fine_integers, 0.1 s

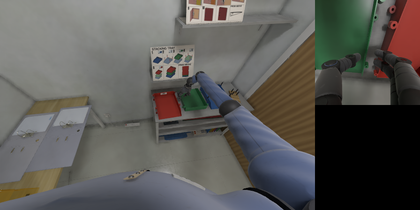R 1015 -151 94, 19 12 -97, -39 92 4, 36, tips 0 -30 176, 15 29 178, -15 28 178. Base. Camera 135 6 979, 62 10 -78, 15 -99 0
101463,-15071,9374,-5840,28706,1222,3606,0,-3007,17617,1517,2852,17806,-1517,2845,17763,0,0,0

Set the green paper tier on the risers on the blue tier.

101311,-15212,7490,-5847,28633,1100,3644,0,-2967,17614,1517,2837,17792,-1517,2878,17772,4,-2,0
